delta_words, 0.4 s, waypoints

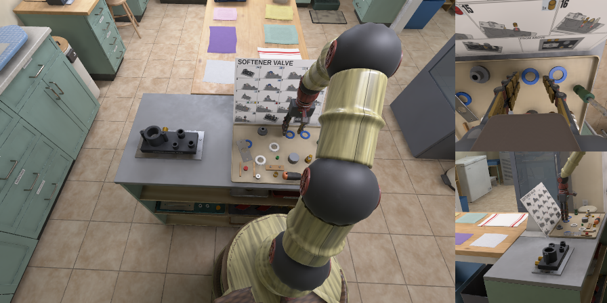R 300 818 608, 0 100 0, 100 0 -4, 57. Camera 862, 0 86 52, 100 0 0

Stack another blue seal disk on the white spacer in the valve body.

R left 1 down 20 away 2
